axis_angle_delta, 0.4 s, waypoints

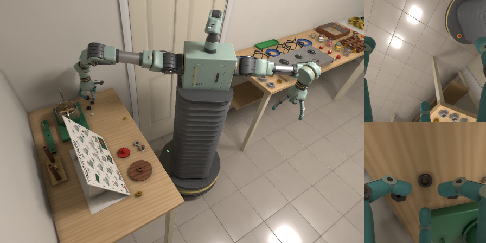R -47 -728 49, 0 0 -100, 96 -28 0, 41, tips 0 -29 133, 23 14 133, -25 14 133. L 241 440 286, 1 0 -100, 0 -100 0, 142, tips 0 82 147, 71 -41 147, -71 -41 147. Base. Camera 1122 -224 1113, -68 7 -73, 3 100 7

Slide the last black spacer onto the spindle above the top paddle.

right position: 0.1 -0.1 -1.2; rotation: 0.08 -0.74 -0.66 0.2; gripper: 3.8; thumb: 0.0 0.2 -0.1; index: 0.0 0.0 -0.1; middle: 0.1 -0.1 0.0
base: 0.0 0.0 0.0
